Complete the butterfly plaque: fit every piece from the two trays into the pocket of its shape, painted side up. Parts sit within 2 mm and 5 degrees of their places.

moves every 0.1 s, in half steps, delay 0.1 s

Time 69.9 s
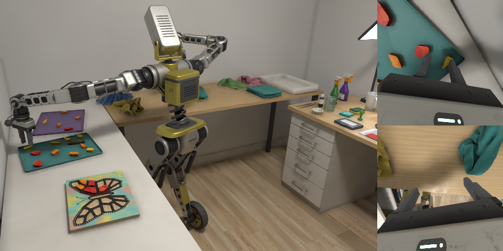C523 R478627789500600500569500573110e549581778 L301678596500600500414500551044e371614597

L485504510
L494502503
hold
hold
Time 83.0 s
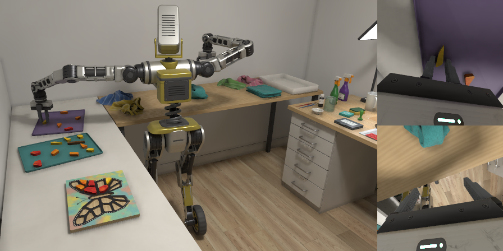C523 R528627783500600500595500532110e585580740 L284685682500600500600500508025e345604655

hold
L500498502500500500495
hold
L500500500500500500495
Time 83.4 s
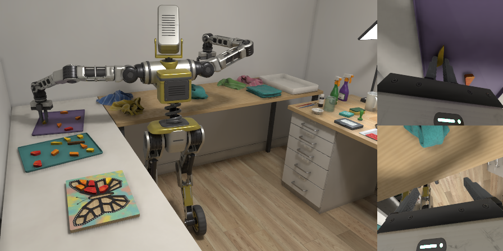C523 R528627783500600500595500532110e585580740 L284685683500600500600500508015e345604655

hold
L500496500500500500495
L500478500
L500456498
L507450489500498500500
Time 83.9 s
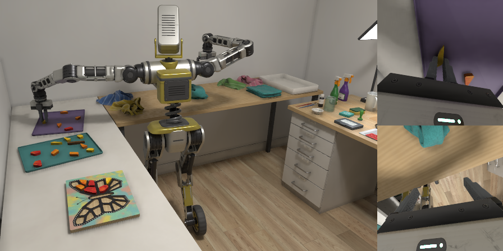C523 R528627783500600500595500532110e585580740 L284682683500600500600500508014e346599655

L517454474500494500500
L530460449500488500500
L542466428500484498500e533416478
L551476409500482498500
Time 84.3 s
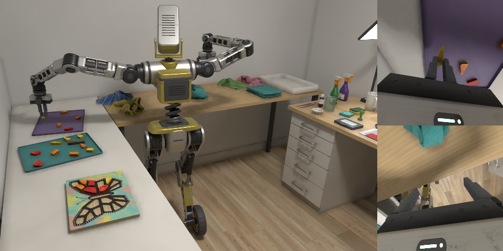C523 R528627783500600500595500532110e585580740 L289672675499600500599501514014e351582652

L556484400498480500500e544442453
L560492396498478500500e547458443
L562498394498478498500e547470441
L560502396500480498500
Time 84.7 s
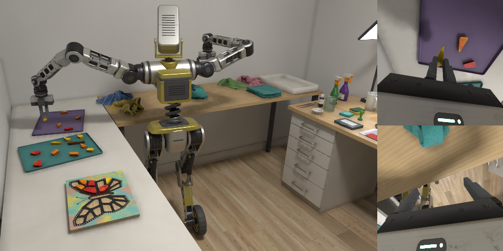C523 R528628783500600500595500532110e585580740 L302669653499600500596501529014e361572640

L558502396500480498500e550482445
L560500396498480498500e552488446
L560500398498478500500e552488454
L560500398500478500500e549488461
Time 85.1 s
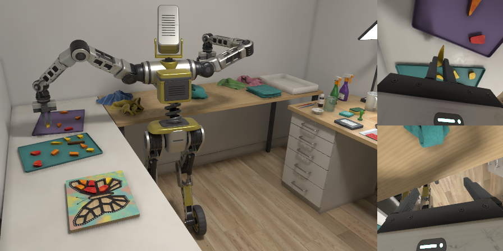C523 R528627783500600500595500532110e585580740 L315670631500600500590500544014e372569629

L560500398500478500500
L560500398498480498500
L558500398498480498500
L558498398500478500500e546506467
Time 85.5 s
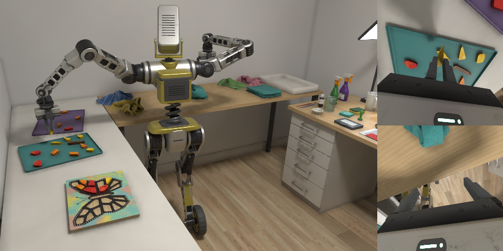C523 R528627783500600500595500532110e585580740 L328670609500600500582500557014e383569620

L558498396500478500500e544508469
L560500398498480500500e535510474
L560502400498480500500e522510482
L553500407500480500500e509510491
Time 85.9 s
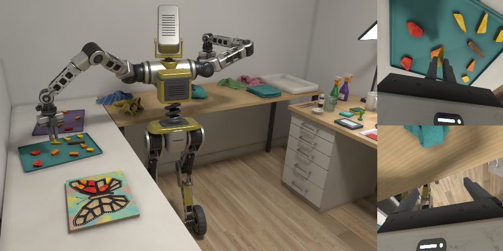C523 R528627783500600500595500532110e585580740 L341670586500600500572500570014e391571614

L545498419500482500500e503512490
L533500441498488500500e503512492
L520500464498494500500e503508494
L510500485
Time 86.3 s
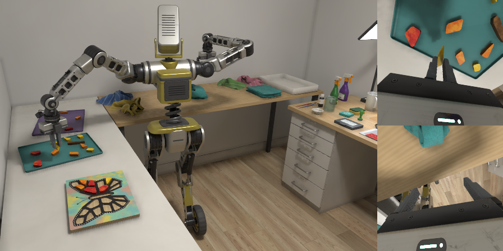C523 R528628783500600500595500532110e585581740 L350670571500600500563500578014e392573613

L503500494
L500500498
hold
B500500501
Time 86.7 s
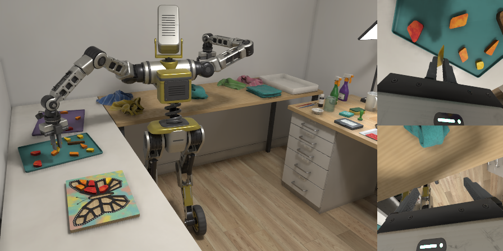C523 R528627783500600500595500532110e585580740 L351670570500600500563500578014e392573612

B497500507
B492500519
B487500534
L502500496 B482499547
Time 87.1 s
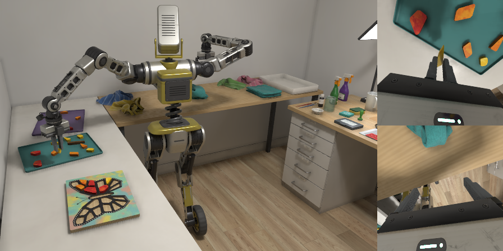C523 R523627783500600500593500537110e583580743 L358670560500600500559500581014e397573605

R498500500 L502500498500498500500 B478499558
L502500498 B474498565
B472498570
R500500500 B472498572
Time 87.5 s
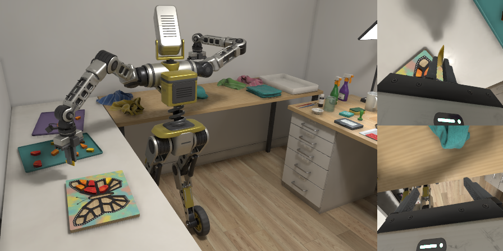C523 R507627781500600500584500554110e573580753 L388670530500600500541500591014e417573582

B473498571
L500500500 B475498566
B478499558
B482499548
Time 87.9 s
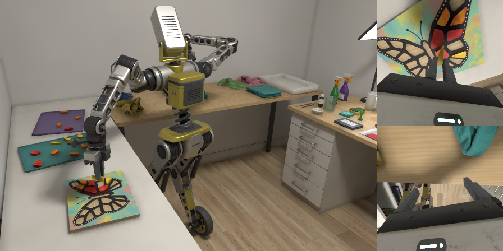C523 R491627775500600500571500570110e561580761 L425670506500600500522500598014e443573562

L498500502 B486500536
B492500521
R502500500 L498498502
L496498504
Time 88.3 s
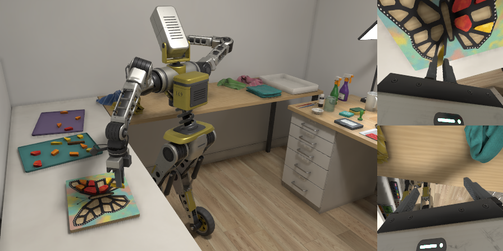C523 R485627772500600500566500575110e556580763 L439670499500600500515500599014e453573557

hold
hold
hold
hold
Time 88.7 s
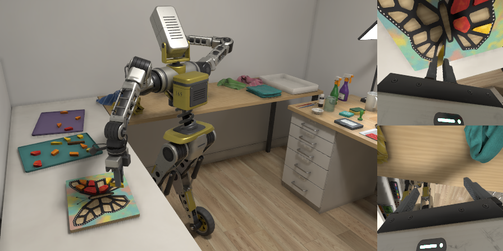C523 R485627772500600500566500575110e557580763 L438670500500600500515500599014e452573557

L500510500
L502522500
L502530498
L502534496e513528489
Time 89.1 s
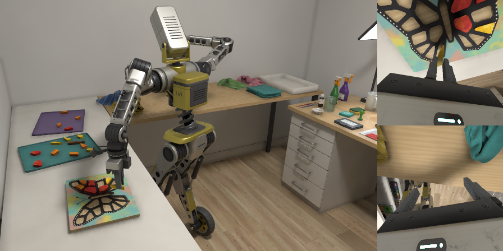C523 R485627772500600500566500575110e557580763 L438674499500600500515500599014e453576556

L502532498e517528490
L502526500
hold
L500504500
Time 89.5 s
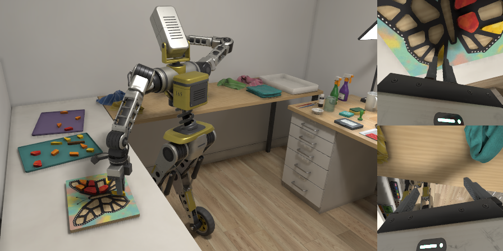C523 R485627772500600500566500575110e557580763 L439679499500600500515500599014e455580554

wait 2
L498506500
L496510502
L496514502
L498514500e511516495
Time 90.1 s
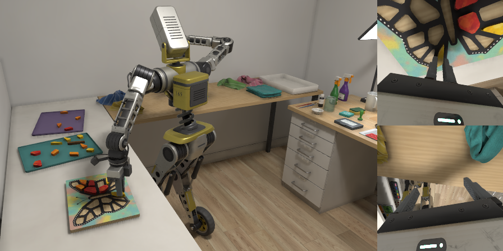C523 R485627772500600500566500575110e557580763 L438680499500600500515500599014e455581554

L500514500e513516495
L500510500
L500508500
hold
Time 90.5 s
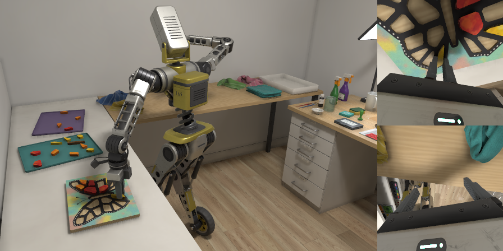C523 R485627772500600500566500575110e557580763 L438683499500600500515500599014e456584553

hold
hold
L500500500500500500514
L500500500500500500506
hold
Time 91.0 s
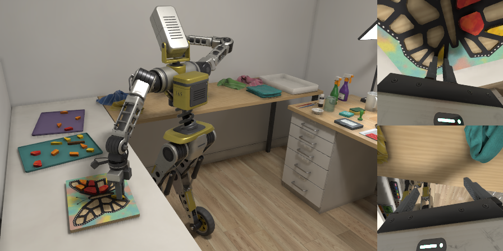C523 R485627772500600500566500575110e557580763 L438683499500600500515500599028e456584553

hold
L500492500
L500478500e497484506
L495468506500504500500e491472509
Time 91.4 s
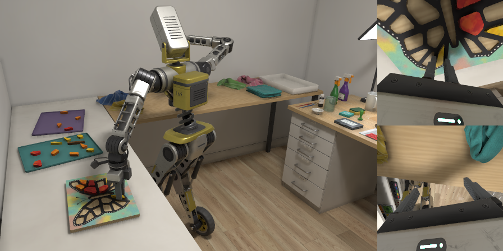C523 R485627772500600500566500575110e557580763 L438682499500600500515500599020e456582554

L484468516502512500500e485464512
L468472535502524500515e480456516
L448476554500540500500e475450521
L432482571500552500500e471450525
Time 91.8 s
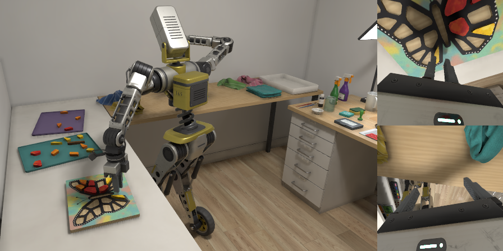C523 R485627772500600500566500575110e557580763 L433676505500600500528500596035e452573557

L424488582500558500500e469456523
L420494588502562500500e469464521
L418498587502564502500e466472516
L418500587500564502500
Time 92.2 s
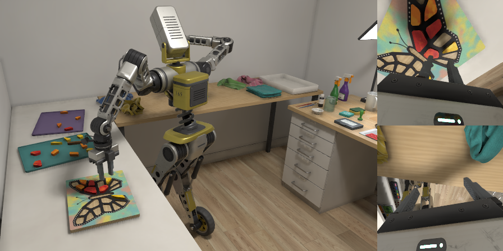C523 R485627772500600500566500575110e557580763 L416673522500600500567500574035e444564562

L418502587500562500500
L418502587502562500500
L416500587502562500500e454494513
L418498587500564500500e448494514
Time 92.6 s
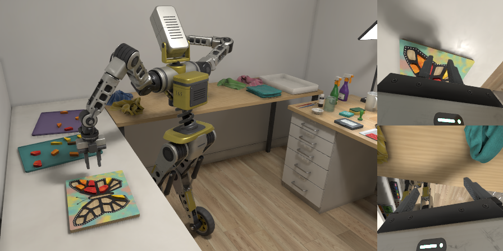C523 R485628772500600500566500575110e557580763 L398673541500600500594500534035e435562564

L417500589500564500500e449500510
L418500587502562502500e451508507
L418500587502562500500e449514506
L418500587500564500500e447520504
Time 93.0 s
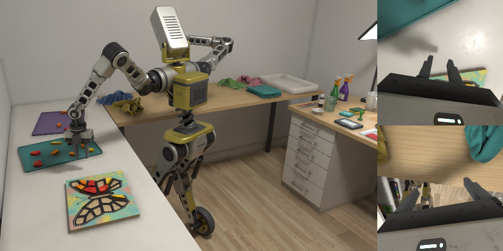C523 R485627772500600500566500575110e557580763 L379673560500600500599500487035e423563566

L418500587500564502500e447528502
L418500587502562502500e445536502
L418500587502562500500e443544502
L418502587500562500500
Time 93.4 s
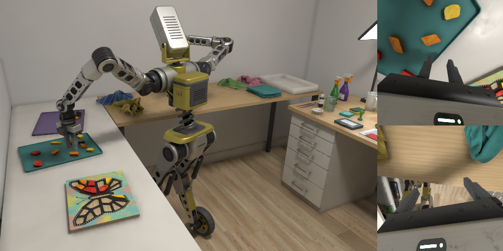C523 R485628772500600500566500575110e557580763 L361673580500600500581500442035e410571567

L418502587500562502500
L418506587500564502500
L415512589500564500500
L420518584502560500500
